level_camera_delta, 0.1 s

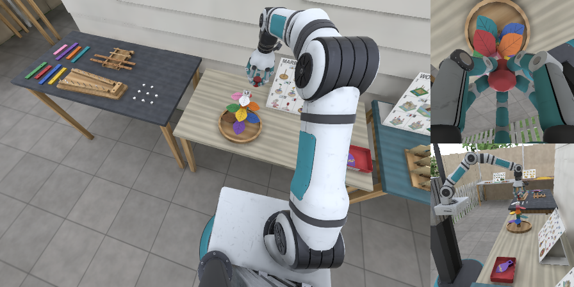R 193 577 649, 1 100 0, -21 0 -98, 32, tips 0 -24 146, 23 -8 146, 14 19 146, -14 19 145, -23 -8 146. Camera 1649, 0 88 48, 100 0 0

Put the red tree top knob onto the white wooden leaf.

R467500492500495501485t500511495i484505492m491486492r510487492l516505492
